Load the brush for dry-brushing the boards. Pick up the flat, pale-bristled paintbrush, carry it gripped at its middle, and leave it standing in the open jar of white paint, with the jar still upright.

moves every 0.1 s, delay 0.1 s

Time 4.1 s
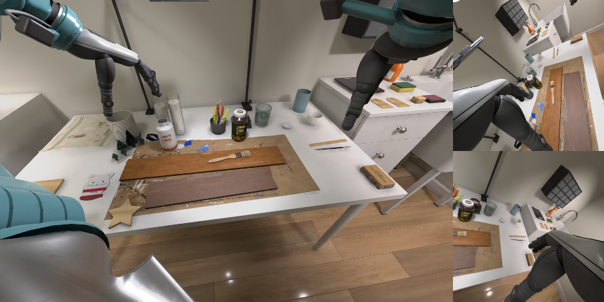C542 R557534316500600500560500580096t515488623i521606624m504606625e587501240 L448541336500600500440500420096t515512623i521394624m504394625e384540296

hold
Lm500502500
Li498500500m500519499
R500500500 Li496500500m500544485
Li495500500m501556462
Li496500500m502543456
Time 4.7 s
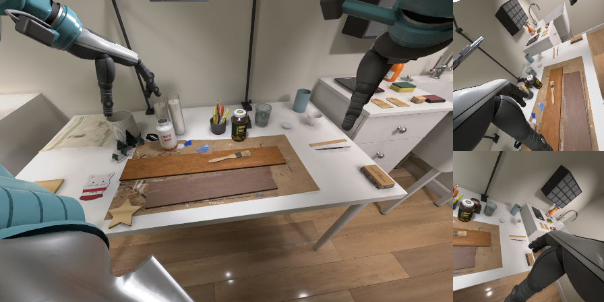C542 R557534316500600500560500580096t515488623i521606624m504606625e587501240 L448541336500600500440500420087t515512623i519395624m504425619e384540296

Lm502520467
hold
Lm500502493
Li500503501m500500495
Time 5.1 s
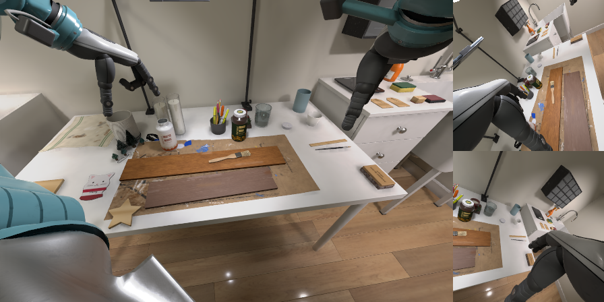C542 R557534316500600500560500580096t515488623i521606624m504606625e587501240 L448541336500600500440500420072t515512623i516395624m506456579e384540296

L503504502t500494501i500511501m500500496
L507511506500499500500t500489502i500516500
Re500500500 L513519511500496500500t500488501i500514496e503503504
L519526517500493500500t500489499i500512489e505502508
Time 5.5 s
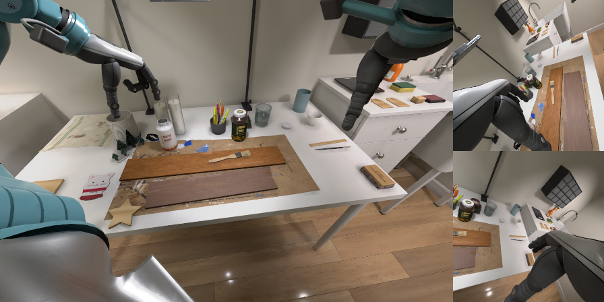C542 R557534316500600500560500580096t515488623i521606624m504606625e587501240 L450544338500600500441500419057t515505625i516408625m506456574e384541296

Re500501501 L525531521500489500500t500490494i500512484e508499513
L528534523500484500500t500489488i501511487e511494517
L530534525501482500500t500488484i501510493e515489521
L531535526501481500500t500490487i501509498
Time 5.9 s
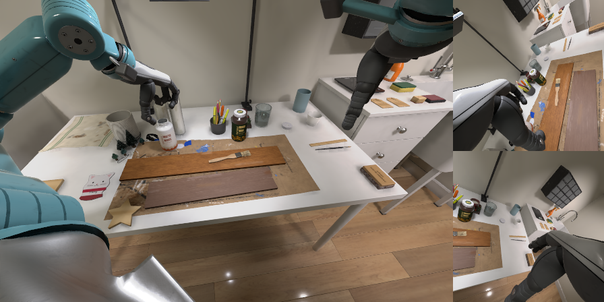C542 R556534316500600500560500580096t515488623i521606624m504606625e587501240 L460557347500600500457500410035t516490617i516424609m506456574e387540301

L532535527501481499500t501488492i501506499
Re499500500 L532534527501481499500t501490497i500505500e529481531
L532534526500481500500t500496499i500503499e535477531
Re500500500 L531533527501481500500t500499499i501506498m500500498e541474531
